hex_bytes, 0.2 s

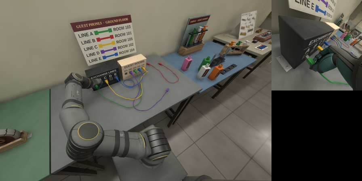R -270 513 479, -20 96 22, 73 0 68, 8, tips 14 26 105, 17 51 105, 3 44 107. Base. Camera 579, 0 75 66, 100 0 0

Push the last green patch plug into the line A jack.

82080B80A800800800FFF800800800800800800800800800800800800
